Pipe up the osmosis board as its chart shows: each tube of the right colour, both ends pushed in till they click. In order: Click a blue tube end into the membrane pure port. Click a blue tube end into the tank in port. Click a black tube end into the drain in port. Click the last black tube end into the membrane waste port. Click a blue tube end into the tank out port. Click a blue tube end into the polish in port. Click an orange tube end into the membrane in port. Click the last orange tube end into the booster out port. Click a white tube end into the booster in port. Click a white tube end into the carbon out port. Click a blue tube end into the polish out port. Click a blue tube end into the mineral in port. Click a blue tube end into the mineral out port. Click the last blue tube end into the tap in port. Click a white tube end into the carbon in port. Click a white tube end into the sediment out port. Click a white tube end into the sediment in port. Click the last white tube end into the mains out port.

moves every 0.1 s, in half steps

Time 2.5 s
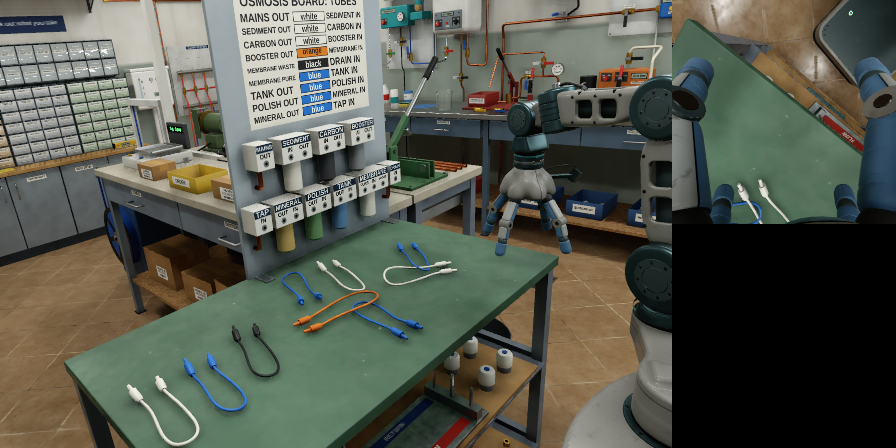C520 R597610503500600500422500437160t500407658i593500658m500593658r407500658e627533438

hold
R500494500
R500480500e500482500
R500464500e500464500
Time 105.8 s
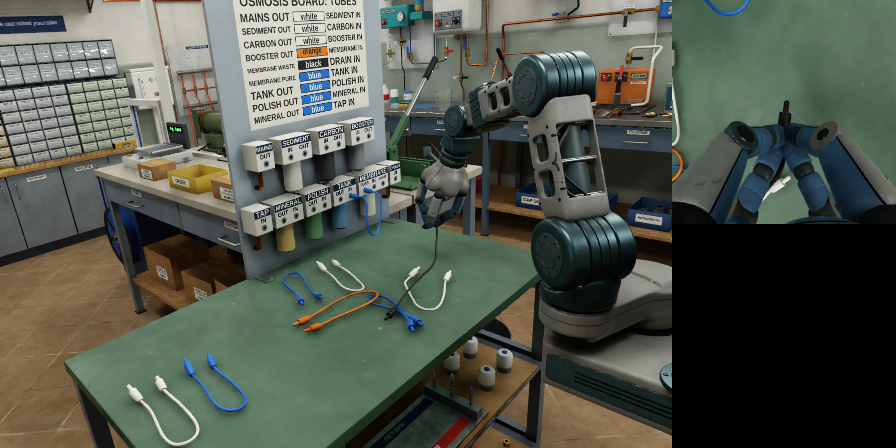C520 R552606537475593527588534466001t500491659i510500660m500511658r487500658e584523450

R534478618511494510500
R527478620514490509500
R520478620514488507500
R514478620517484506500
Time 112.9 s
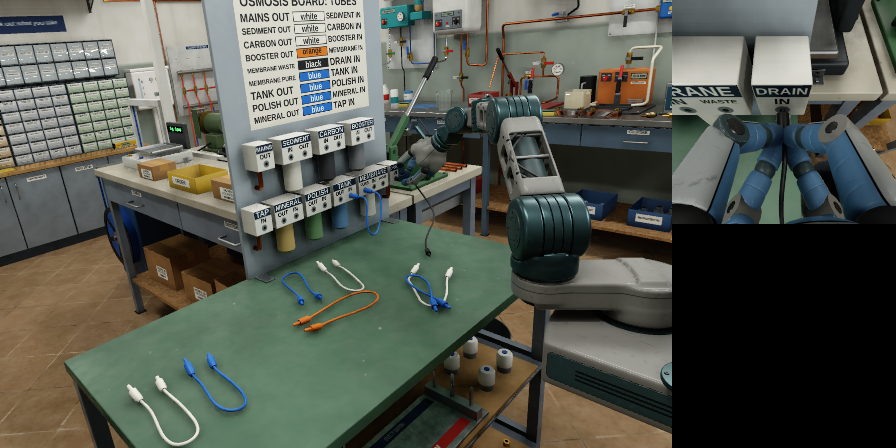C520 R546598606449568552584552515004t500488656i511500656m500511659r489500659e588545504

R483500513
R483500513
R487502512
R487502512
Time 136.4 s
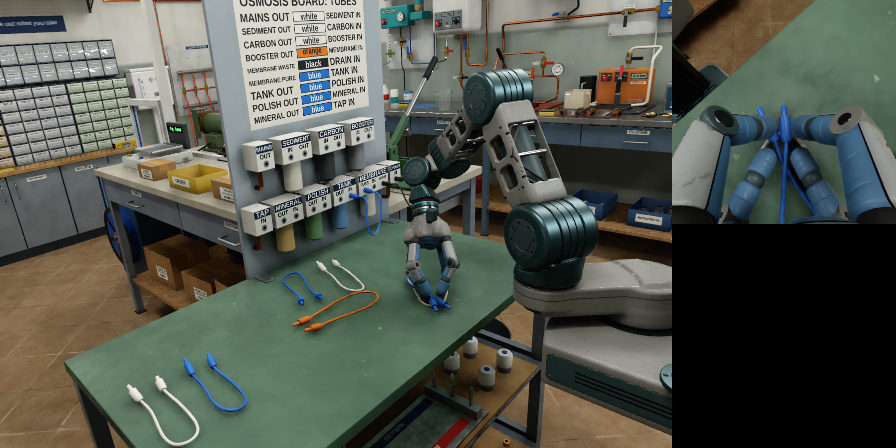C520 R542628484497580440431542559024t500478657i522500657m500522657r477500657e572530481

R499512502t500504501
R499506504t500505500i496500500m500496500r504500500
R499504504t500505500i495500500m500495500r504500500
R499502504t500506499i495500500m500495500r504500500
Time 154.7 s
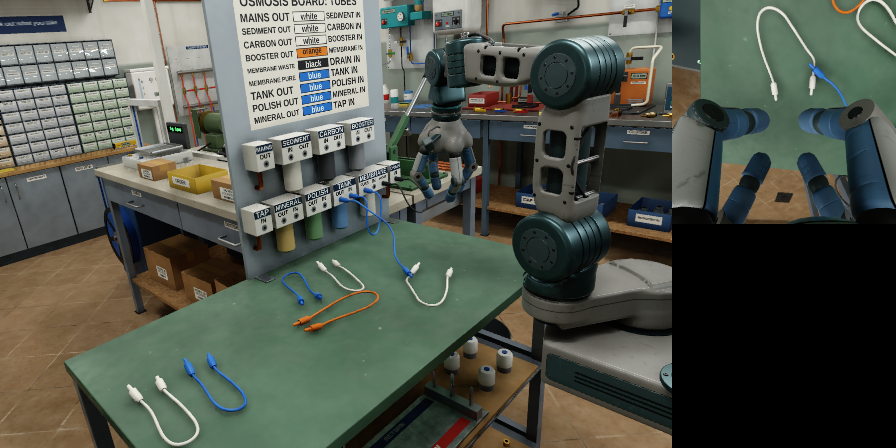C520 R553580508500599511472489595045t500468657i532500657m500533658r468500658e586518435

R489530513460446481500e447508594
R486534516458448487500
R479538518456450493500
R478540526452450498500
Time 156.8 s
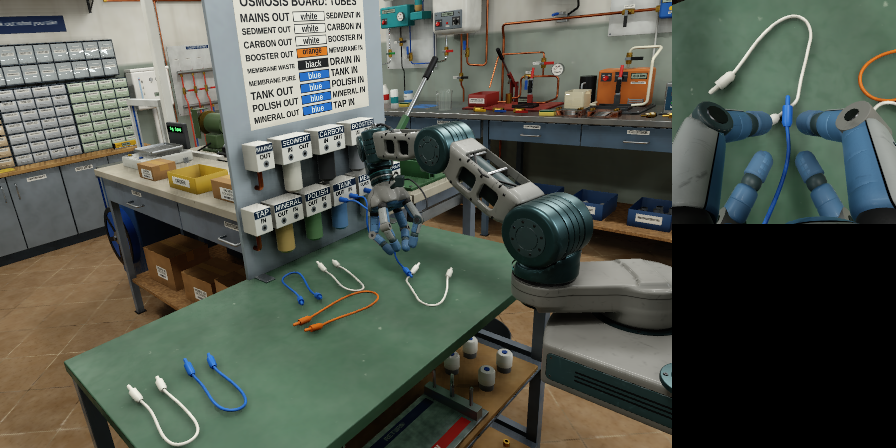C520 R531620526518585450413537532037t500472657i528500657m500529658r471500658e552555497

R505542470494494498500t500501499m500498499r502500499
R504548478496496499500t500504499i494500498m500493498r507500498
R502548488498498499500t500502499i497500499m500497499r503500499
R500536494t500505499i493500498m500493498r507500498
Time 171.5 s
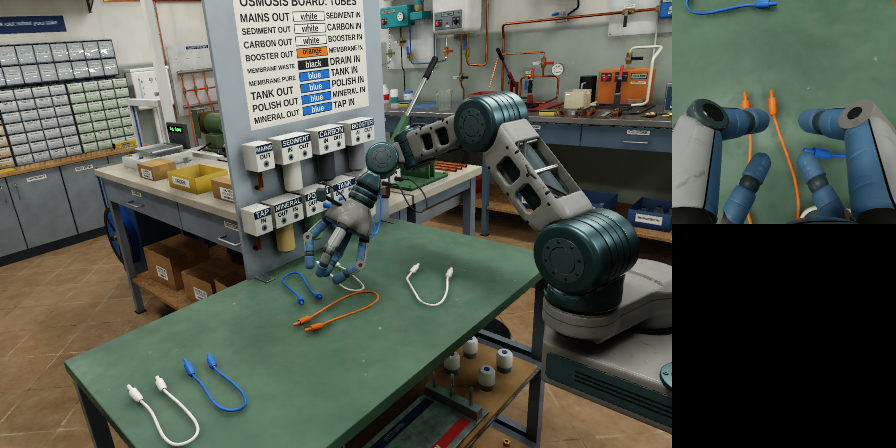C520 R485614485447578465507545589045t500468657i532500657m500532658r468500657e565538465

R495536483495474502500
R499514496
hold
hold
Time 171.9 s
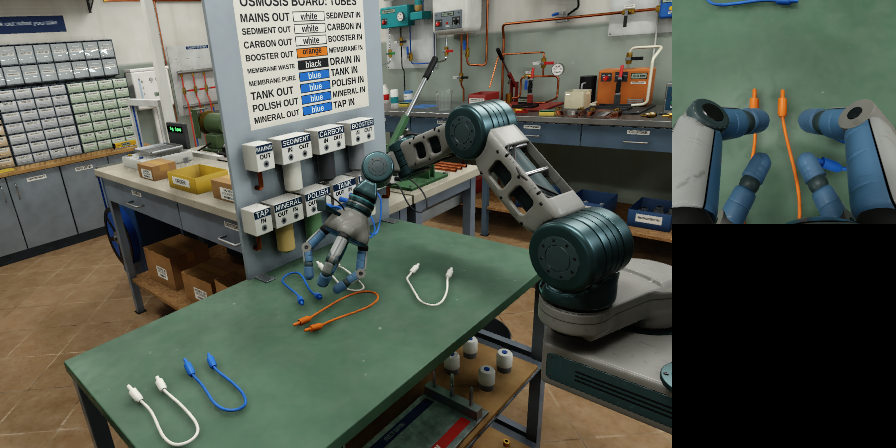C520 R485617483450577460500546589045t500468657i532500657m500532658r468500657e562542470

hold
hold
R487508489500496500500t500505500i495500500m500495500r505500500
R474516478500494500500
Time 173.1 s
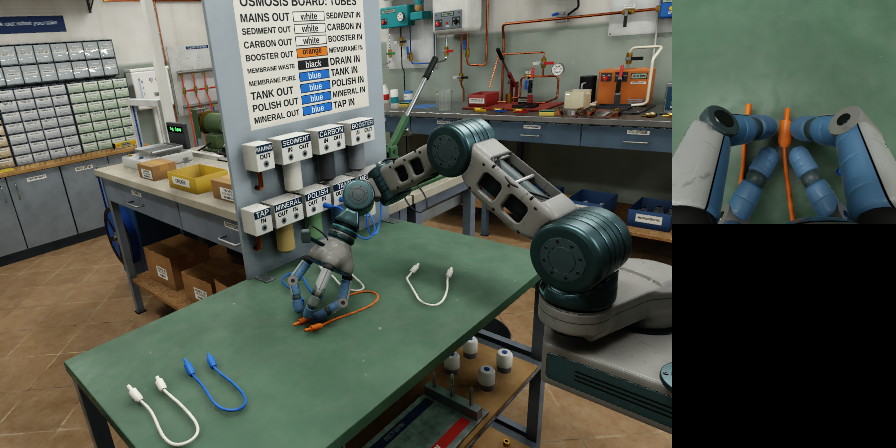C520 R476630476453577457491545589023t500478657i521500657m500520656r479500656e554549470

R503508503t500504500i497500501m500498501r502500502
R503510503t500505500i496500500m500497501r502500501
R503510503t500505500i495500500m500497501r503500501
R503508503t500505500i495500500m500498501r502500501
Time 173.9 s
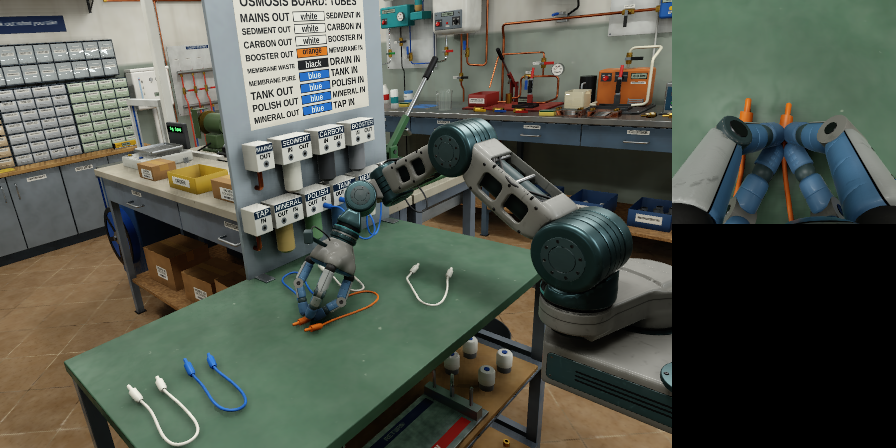C520 R477631476453577457491545589005t500489658i512500658m500513658r487500657e554550470

Rt500506499i494500499m500502500r504500500
Rt500507499i493500499r499500500
R501502504t500507499i493500499r499500500
R502496507i492500499
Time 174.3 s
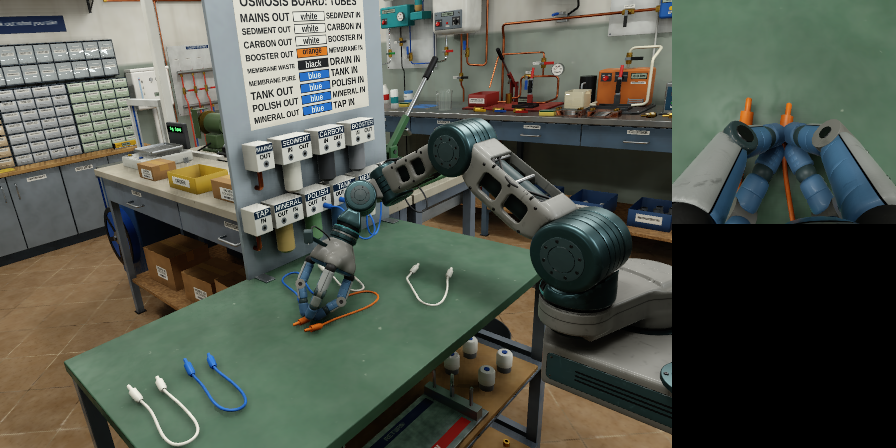C520 R477631477453577457491545589004t500490660i511500660m500514657r486500658e554550471

R502486513t500503498i490500498
R503476516t500508496i490500495m500494498r506500498
R505468517t500512494i485500491m500489495r511500495e505494508
R505466517t500513494i485500491m500489495r512500495e505496508
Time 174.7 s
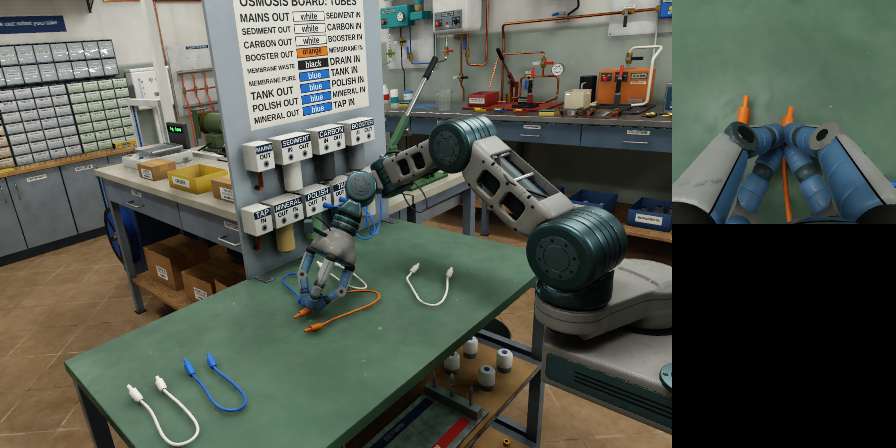C520 R477626480453577457492545589003t500491660i510500660m500513657r487500658e555548472

R503472514t500513493i484500490m500489494r512500494
R502480511t500513493i482500490m500488494r513500493
Rt500514492i481500489m500487493r514500492
R499496502m500487493
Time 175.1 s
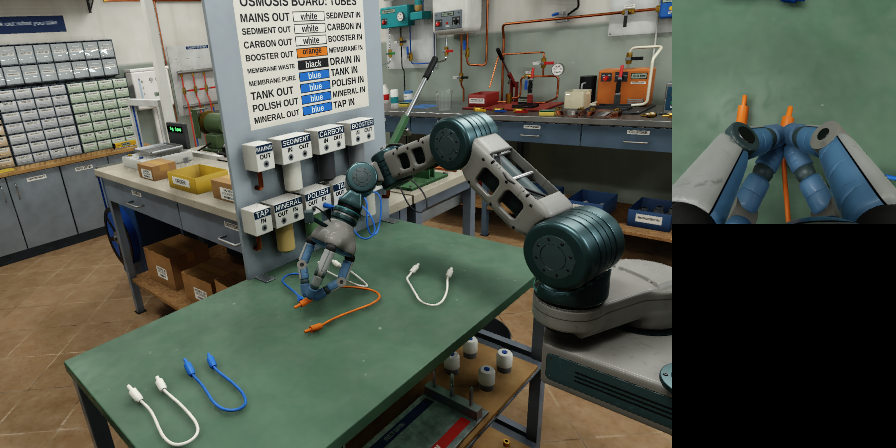C520 R478622482453577457492545589002t500492659i510500660m500512657r488500657e555547473

R500498500i481500489
hold
hold
hold
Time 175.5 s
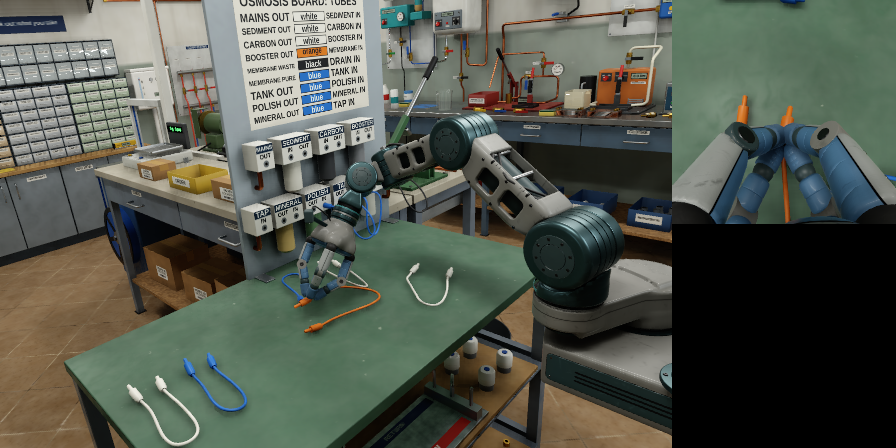C520 R478622482453577457492545589001t500492659i510500660m500512657r488500657e555547473

R519484513498514499500
R539466529494528498500
R563458548492540497500
R581462563491548497500
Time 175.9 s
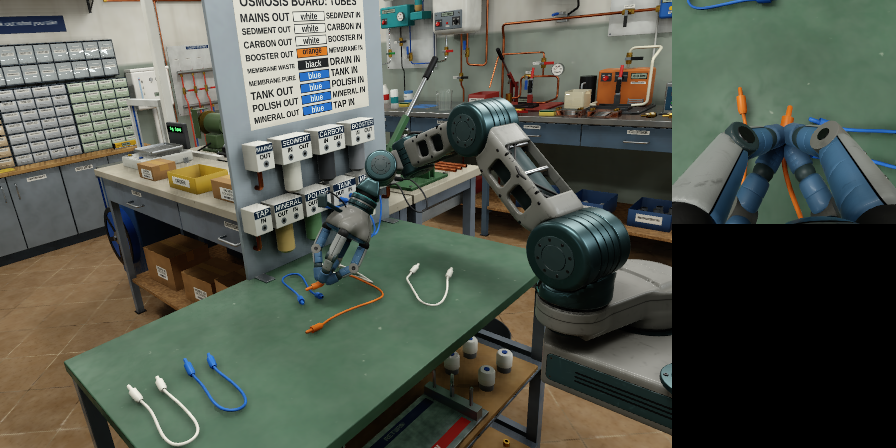C520 R487616490445576465512548587001t500492659i510500660m500512657r488500657e563541471

R591466571491552497500t500512494i484500491m500490495r511500494
R596468575492552497500t500510495i487500493m500493497r509500496e568466476
R594470574496550501500r508500496e562470476
R594472574497550501500e556470474
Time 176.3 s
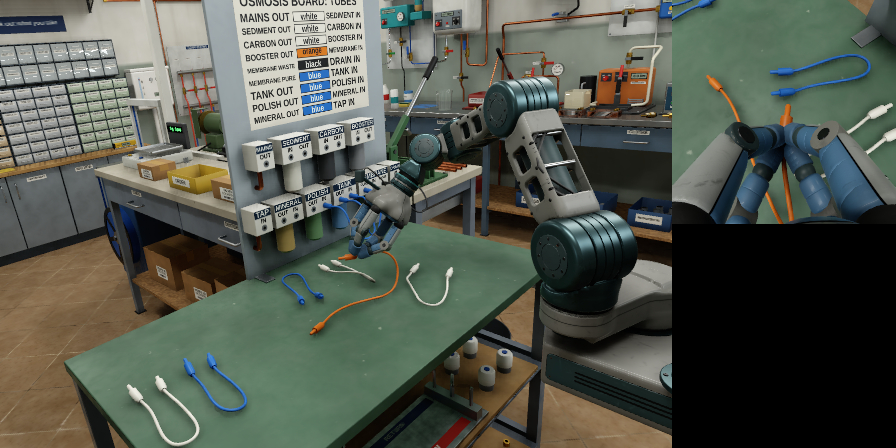C520 R507609506435575484543553573002t500491660i510500660m500513657r487500658e577533465

R596474577498550499500t500511494i485500492m500491495r510500495e550474473
R595474579500548500500t500512494i484500491m500490495r511500494e544480478
R593476578502546501500t500513493i483500490m500489494r512500493e537482479
R590476579504544501500t500511494i485500491m500491495r511500494e532484482
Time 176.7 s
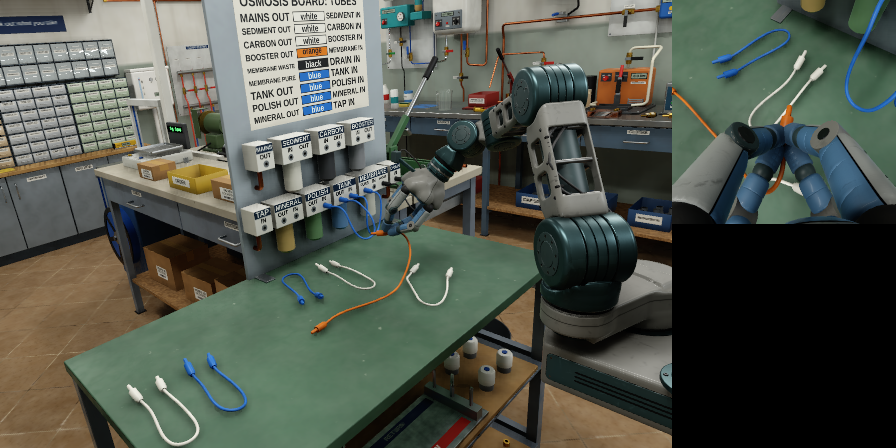C520 R527603523433574508565553554002t500492659i510500660m500512657r488500657e587528460

R589478583506544502500t500512494i484500491m500490495e526488488
R589478583506542502500i483500491m500489495r512500494e522492493
R586478586508540501500t500513493i482500490m500488494r513500493e516492502
R580476591508538501500t500514492i481500489m500487493r514500492e509490512
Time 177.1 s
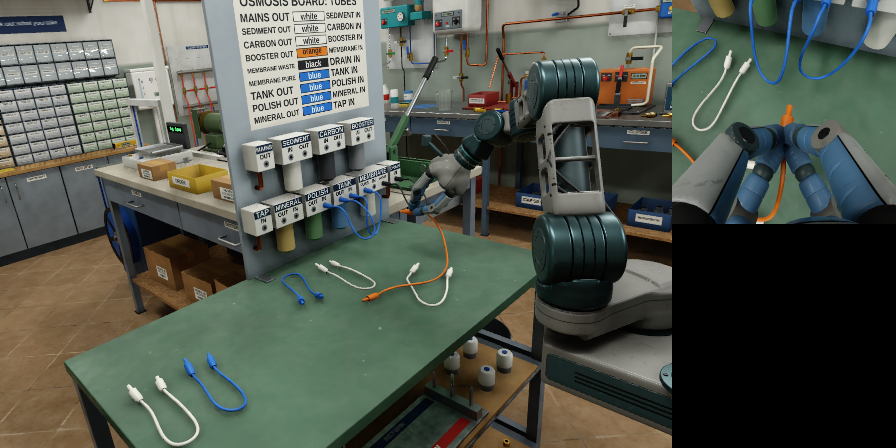C520 R545598541438572531578552535001t500492659i510500660m500512657r488500657e592526459

R568478599509534503500
R547482604511528504500
R499490604510518502500
R448494598
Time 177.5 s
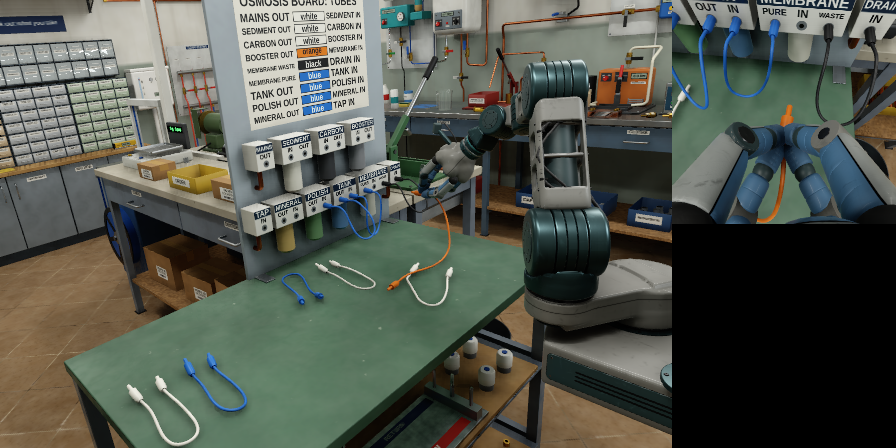C520 R551595563443569545582552525001t500492659i510500660m500512657r488500657e592527468

R418500592
R414502584502500501500
R424500570
R437500556e472530549
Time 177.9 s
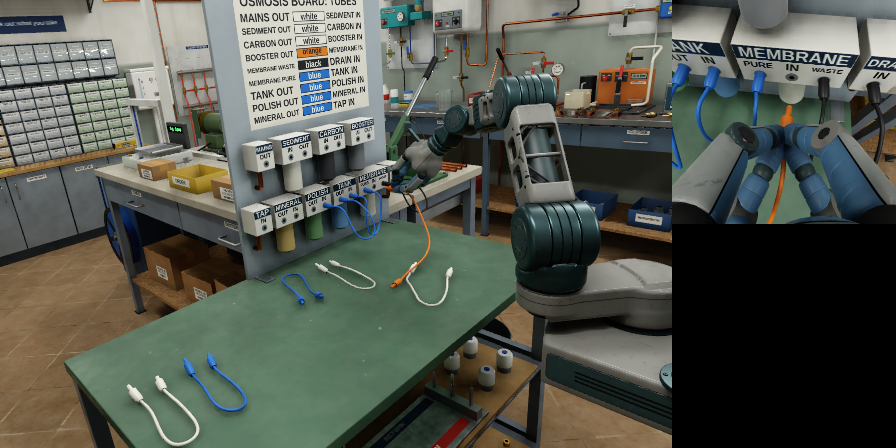C520 R535595580443569545582552525001t500492659i510500660m500512657r488500657e585533484

R463500531e482520526
R486500510e493508508
Re498500499
hold
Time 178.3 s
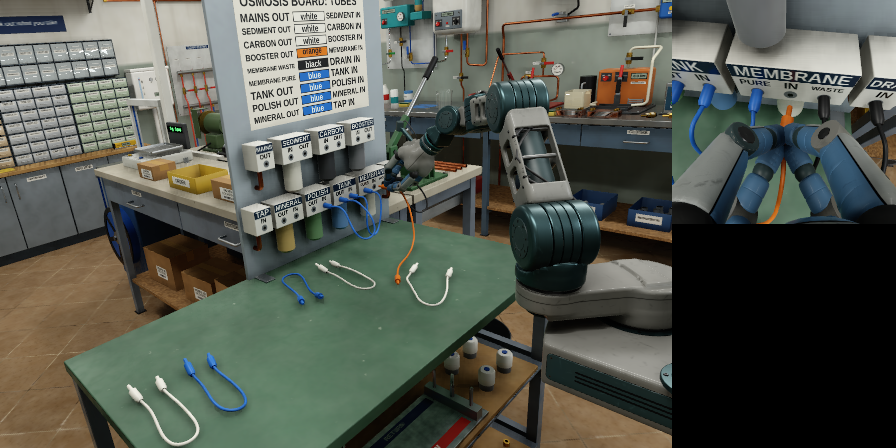C520 R532595583443568546582552525001t500492659i510500660m500512657r488500657e583536487

hold
hold
hold
hold
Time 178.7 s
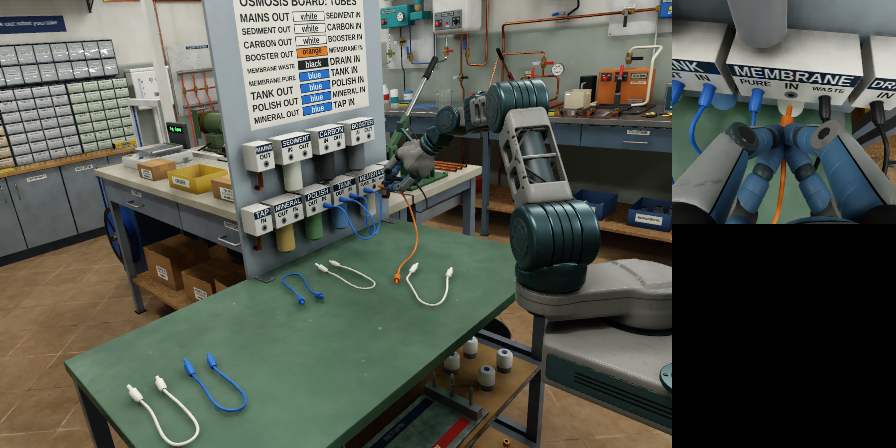C520 R532595583443568546582552525001t500492659i510500660m500512657r488500657e583536487

hold
hold
R496500505501498503500
R491500512501496503500
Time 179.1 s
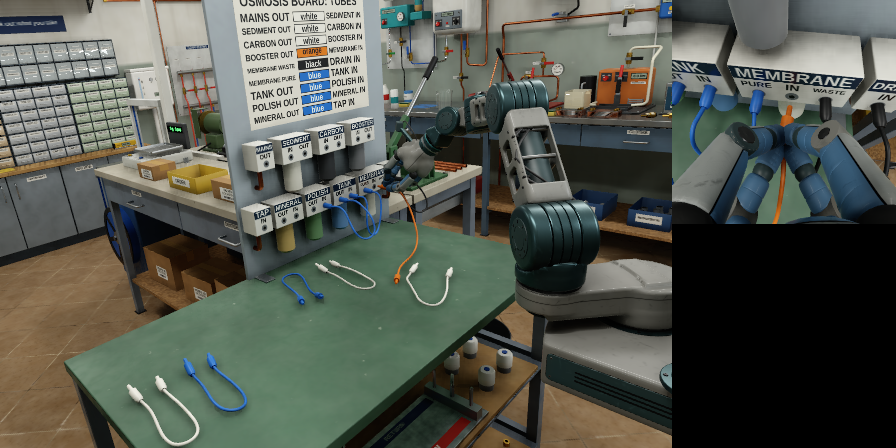C520 R531595583442567546581552526001t500492659i510500660m500512657r488500657e584536488

R491502514501496503500
R491502512501496503500
R494504506
R494508506
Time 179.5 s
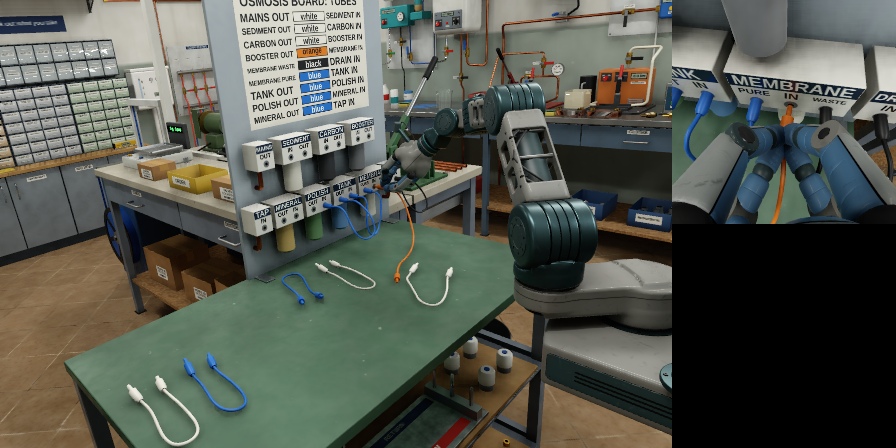C520 R530596586440566544580553528001t500492659i510500660m500512657r488500657e583538491

R494508504
R496508505
R496504505
Rt500511495i485500492m500491496r510500495
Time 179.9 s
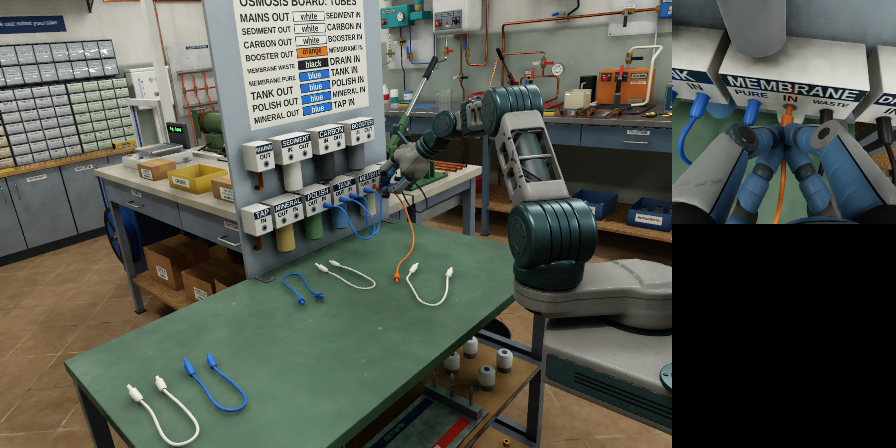C520 R529597587440566545580553528001t500492659i510500660m500512657r488500657e583538492

R497500501t500509496i488500494m500495497r507500497
hold
Ri488500494
Rm500493497r508500496
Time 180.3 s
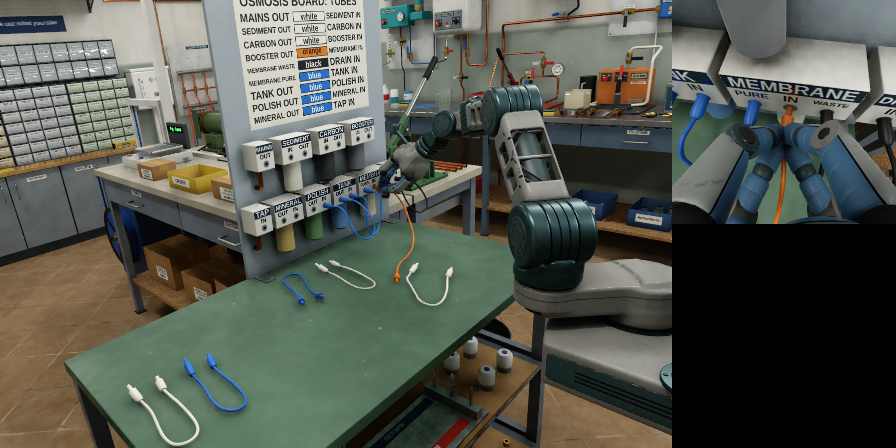C520 R529597587440566545580553528002t500491660i511500660m500513657r487500658e583538492

R497500501t500510495i486500493r509500496
R497498503t500509495i488500494m500494497r507500497
R495498507i487500494m500493497r508500496
R493498508t500510495i486500493m500493496r509500496
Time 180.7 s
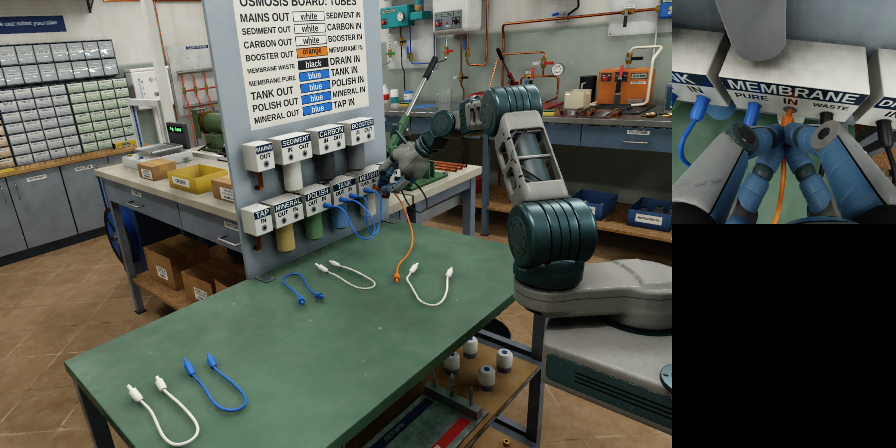C520 R528597587440567544580553528002t500491660i511500660m500513657r487500658e583539493

R493500508i487500493
Rt500505496i492500494m500496497r505500497
Rt500496498i502500497m500502500r498500499
Rt500489500i508500498m500506501r494500500
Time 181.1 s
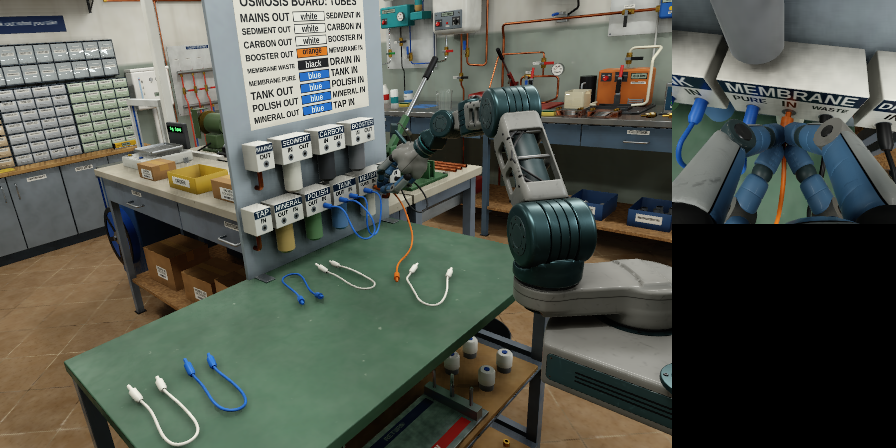C520 R528597588440567544580553528006t500489658i512500658m500515657r485500657e582539493

Rt500490499i508500499m500506501r494500500
Rm500506500r495500500
Ri503500500
Rm500501500r499500500
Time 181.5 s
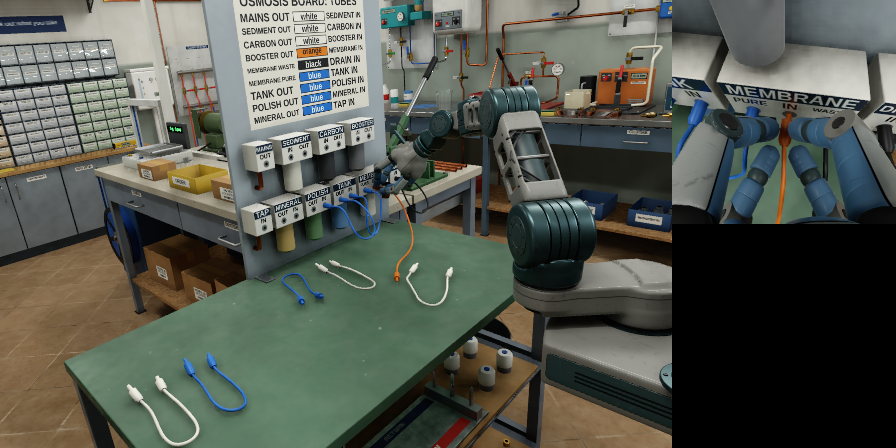C520 R527597588440566545580553528021t500480658i519500658m500520657r480500657e582539493

R500500500500502500500
R501504498500508500500
R501506496499516497500
R501508496499520497500
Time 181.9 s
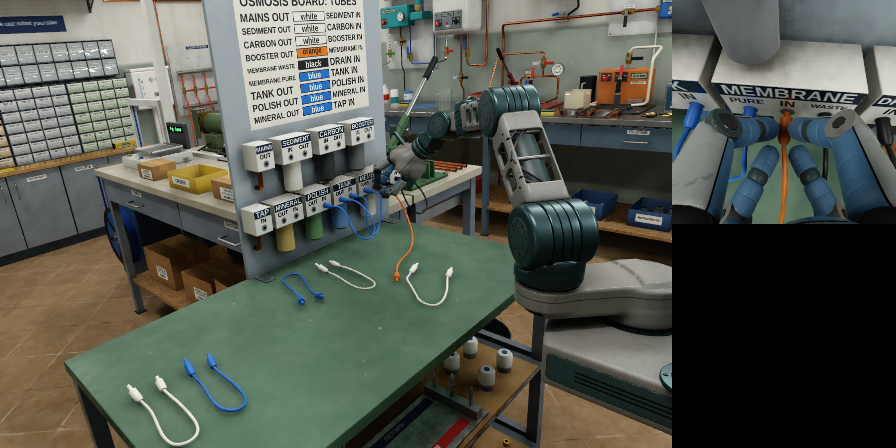C520 R527598588444567549582553522020t500480658i519500658m500520658r480500657e581538491

R501508496499518497500
R503506499499512497500
hold
hold
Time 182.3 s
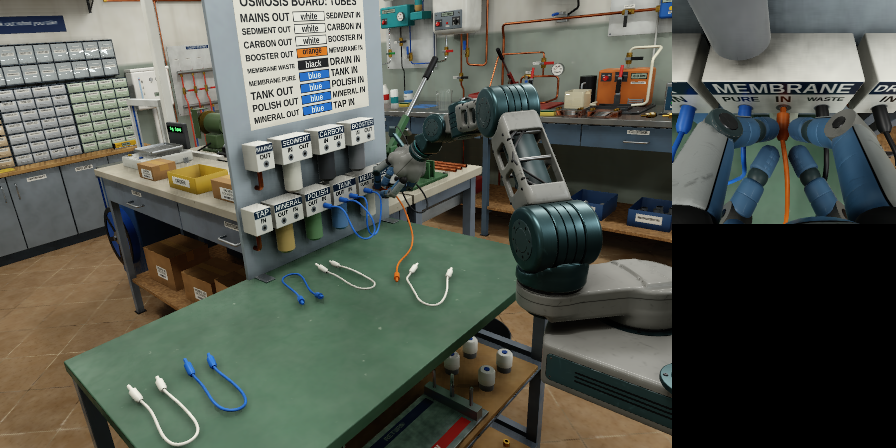C520 R528599587448568552584552515020t500480658i519500658m500520658r480500657e579537488

Rt500506500i494500500m500495500r505500500
hold
Rt500506500i494500500m500495500r505500500
Rt500501500i494500500m500494500r505500500
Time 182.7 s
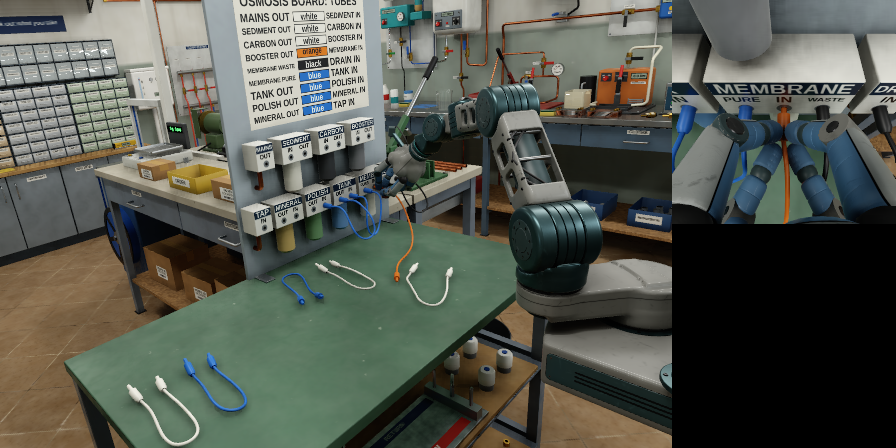C520 R528599587448568552584552516012t500485658i514500658m500516658r485500657e579537488

R500500500t500500499i499500499r505500500
Rm500493499r505500500
Rm500492499r506500500
Rm500497498r507500499
Rt500502499i497500499m500494497r505500497
Rt500506498i491500497m500488494r510500494
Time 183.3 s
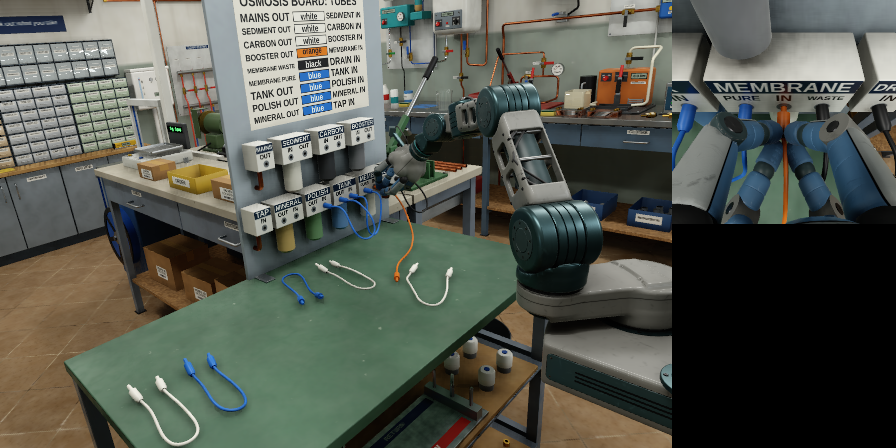C520 R528599587448568552584552515010t500485657i514500657m500514659r487500659e579537487

Ri491500496m500488494r510500494
R494500504
R491498507r511500495
R490498511
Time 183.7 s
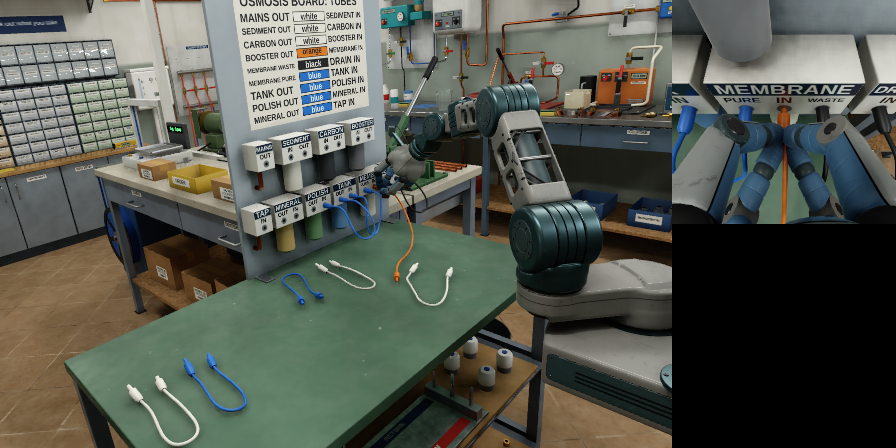C520 R528598587448568552584552515005t500488656i510500656m500513659r488500659e579537488

R487498512
R486500514
R484500514
R484500514
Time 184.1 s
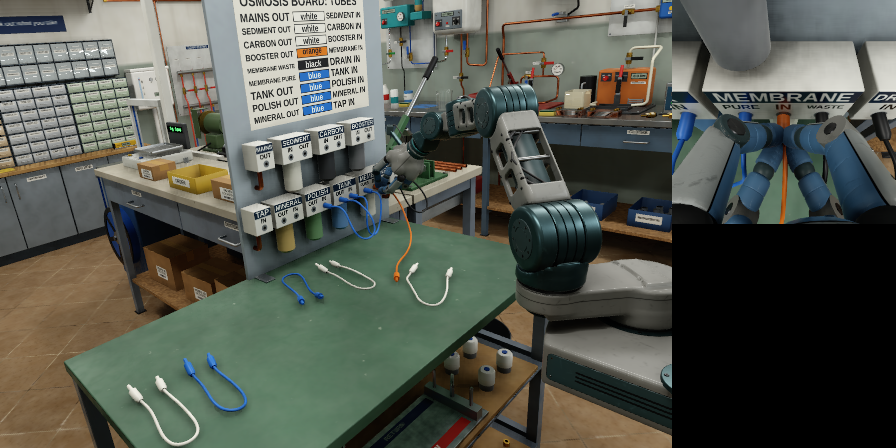C520 R527598589449568552584552515005t500488656i510500656m500513659r488500659e578538489

R487502512
hold
hold
hold
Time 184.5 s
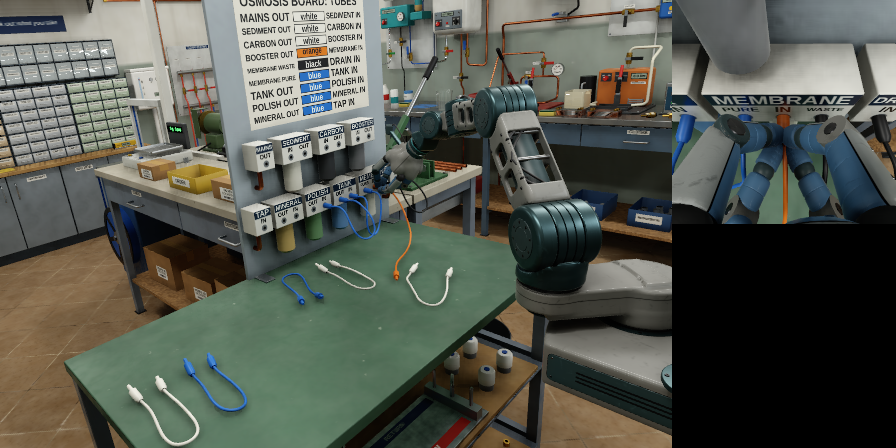C520 R526598589449569552584552515005t500488656i510500656m500513659r488500659e578538490

hold
hold
R492502504t500502499i495500498m500490495r510500495
R498502499t500495500i503500500m500499497r501500497
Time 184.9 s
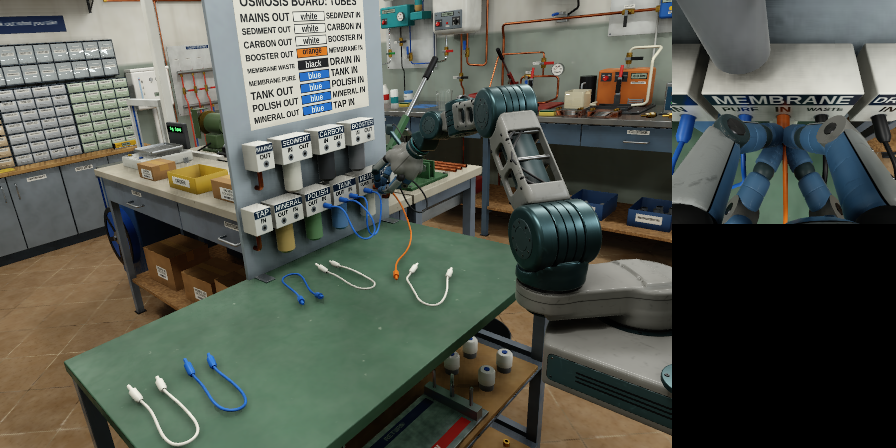C520 R527598589449568552584552515005t500488656i510500656m500513659r488500659e578538489

R505498491t500486501i515500501m500512499r488500499
R514492484t500487500i521500501m500519499r481500499
R526478475t500485501i519500501m500519500r481500500
R531462468m500512500r488500500e515482465
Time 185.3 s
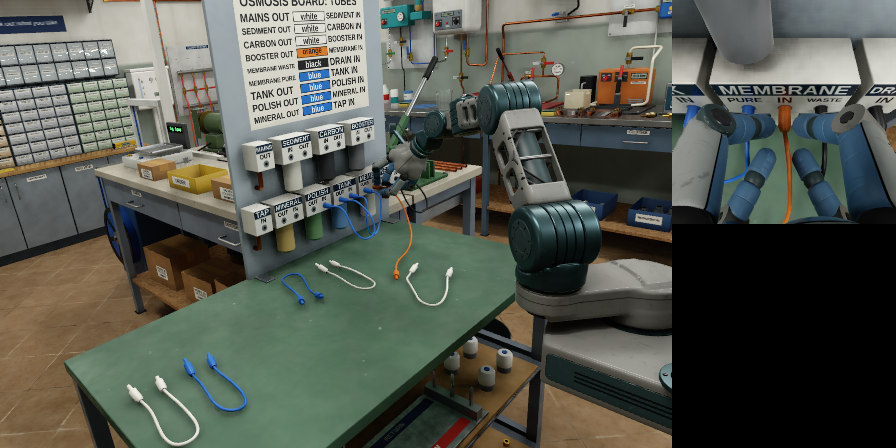C520 R529596586448568552584552516035t500474657i528500657m500528658r472500658e580535486

R526454469502502501500m500504500r495500500
R519450471507500498500i501500500r499500500
R513450469519490483500
R510454467529480468500
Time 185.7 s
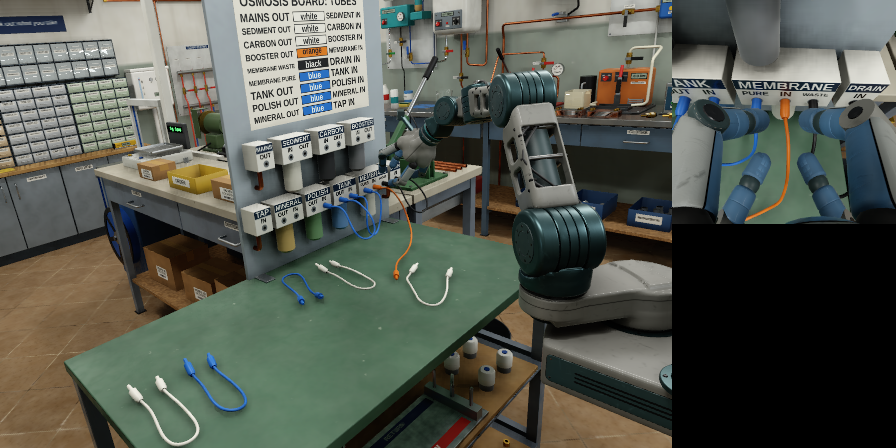C520 R534586579450566556586547521045t500468658i532500657m500532658r468500658e582531476

R507462469535474457500
R504468472536470453500
R505474474535468451500
R503474474534468448500
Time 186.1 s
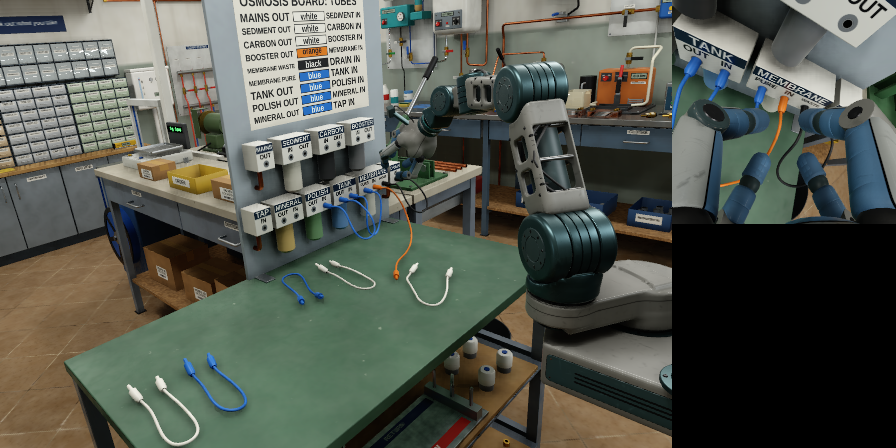C520 R535578573459566563587510548045t500468658i532500657m500532658r468500658e581527464

R501478475532468448500
R501480475530468447500
R501484475528468446500
R501486475526468446500
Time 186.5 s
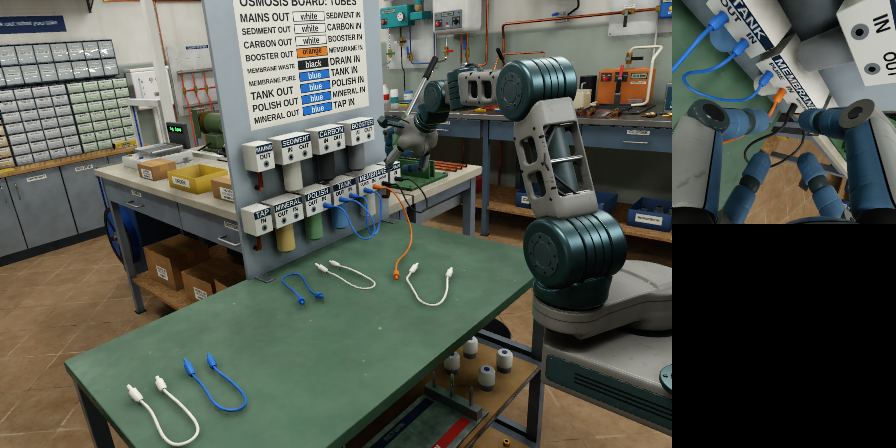C520 R536574568468565569569466564045t500468658i532500657m500532658r468500658e580525455

R500486477524468445500
R500488477522468444500
R498490476520468444500
R498492476519468441500
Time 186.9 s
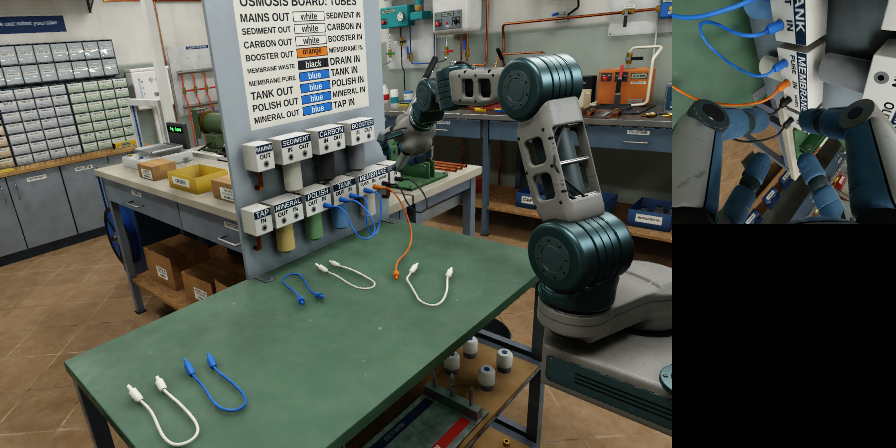C520 R536572563477564573532434568045t500468658i532500657m500532658r468500658e579524449

R496494475517466440500
R498496476515466442500
R498498476513468441500
R496500475511468440500
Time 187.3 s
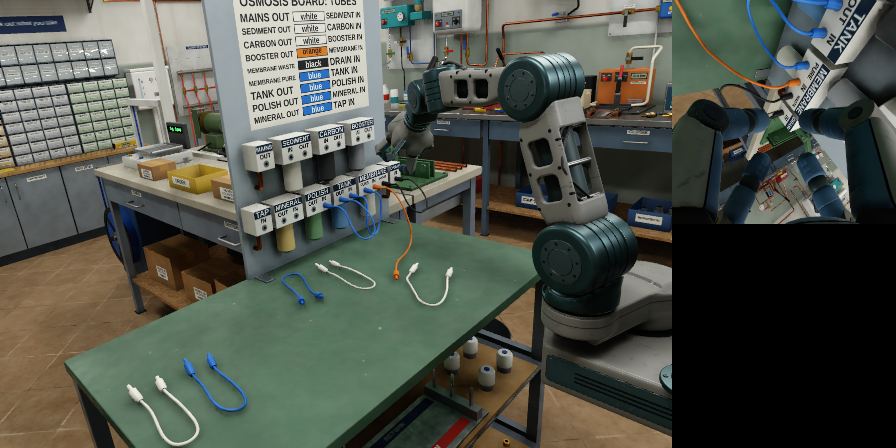C520 R536571558486563576484423561045t500468658i532500657m500532658r468500658e577523445

R494502475508468441500
R496504475507468441500e485510488
R496508475507468441500
R496512471505468440500
